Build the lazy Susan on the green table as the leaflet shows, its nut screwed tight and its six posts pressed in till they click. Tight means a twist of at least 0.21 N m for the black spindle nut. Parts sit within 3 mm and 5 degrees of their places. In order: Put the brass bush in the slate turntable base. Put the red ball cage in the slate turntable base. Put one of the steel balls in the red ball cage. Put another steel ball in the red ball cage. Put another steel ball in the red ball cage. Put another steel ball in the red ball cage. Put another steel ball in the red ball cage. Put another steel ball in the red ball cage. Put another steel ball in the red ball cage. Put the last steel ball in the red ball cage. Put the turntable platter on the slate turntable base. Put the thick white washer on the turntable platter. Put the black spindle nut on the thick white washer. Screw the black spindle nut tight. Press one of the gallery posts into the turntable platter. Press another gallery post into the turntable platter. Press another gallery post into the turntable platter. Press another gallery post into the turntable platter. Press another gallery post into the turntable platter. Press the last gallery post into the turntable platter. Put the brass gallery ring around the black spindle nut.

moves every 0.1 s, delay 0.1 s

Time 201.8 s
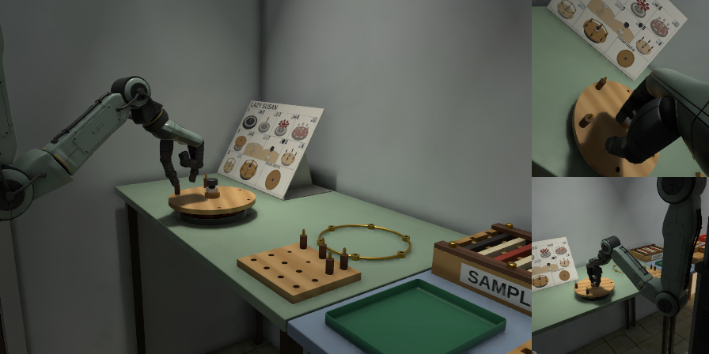C514 R449569532505600504580494559020t519529649i520583650m508552583r487548575e372556455

R529500456499509500500m499500506r500500504
R529500456499511499500
R530500456499511499500
R531500457499511500500
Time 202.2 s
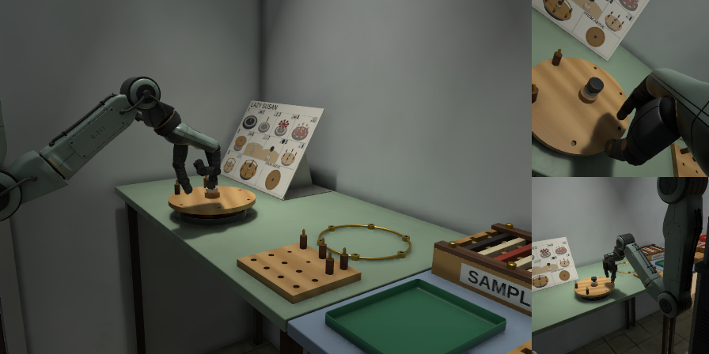C514 R460569514505600504587494548022t519527649i520585650m508552589r487548579e370556454

R532501458499512500500
R533501458499512499500m500500501
R534500459499512499500
R535500459499512499500
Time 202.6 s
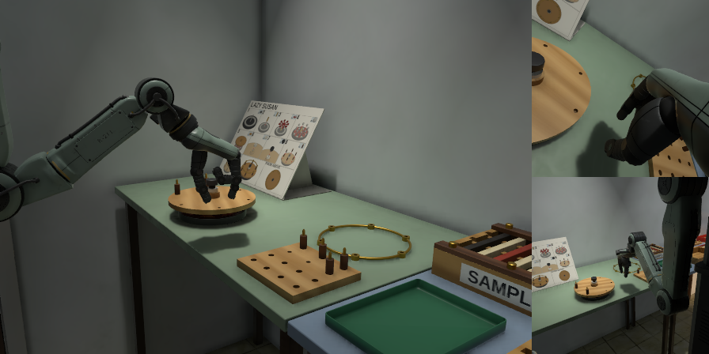C514 R474569495505600503594494533022t519527649i520585650m508552589r487548579e373556455

R536500460499512500500
R536500461499511500500
R537500462499511499500
R538500463499512499500
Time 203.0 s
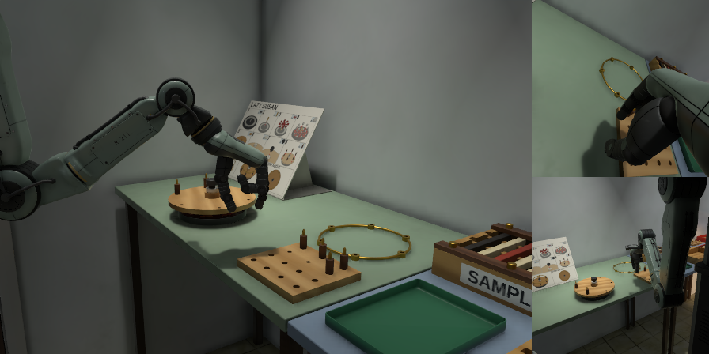C514 R489569477505600502599495516022t519527649i520585650m508552589r487548579e382555456

R539500464499512499500
R541500464499511499500
R541500465499511499500
R540500465499510499500
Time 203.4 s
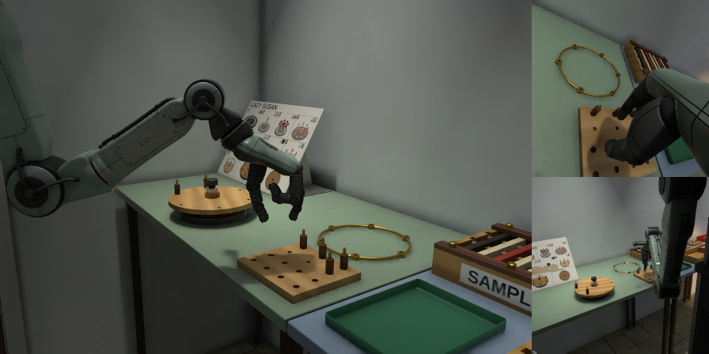C514 R509569459506600501600494497022t519527649i520585650m508552589r487548579e398552455

R540501465499508499500
R538504468499505499500
R533508472499503499500
R522511481
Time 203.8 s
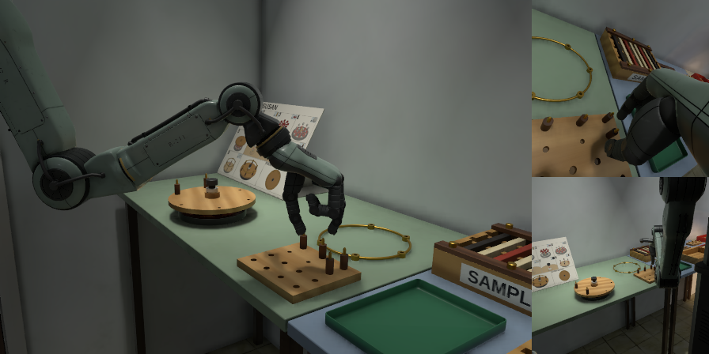C514 R523570446505600500599495489022t519527649i520585650m508552589r487548579e409549452

R511511491
R504507499
hold
R500500501
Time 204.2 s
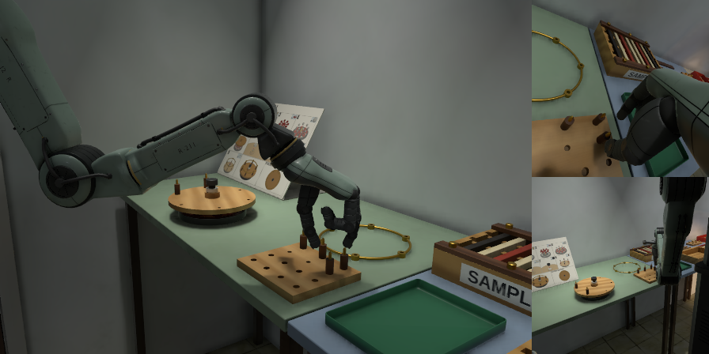C514 R527574442506600499599494488022t519527649i520585650m508552589r487548579e413547450

hold
R500502500t500502500i500496500
R500508501t500505500i500493500
R500516501t500505500
